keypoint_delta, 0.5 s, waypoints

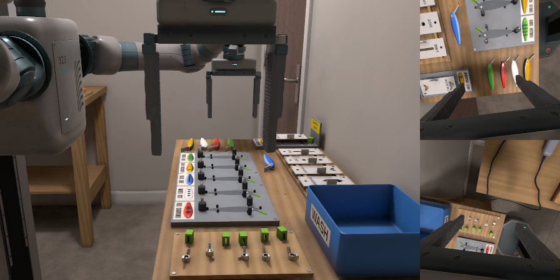R 5 134 442, 0 100 0, -99 0 -11, 128. L 70 250 1133, 0 100 0, -100 0 -6, 128. Base. Camera 350, 0 28 96, 100 0 0

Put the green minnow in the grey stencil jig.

R500500501500499501500499499 L499525501539500501461500497 B500500500
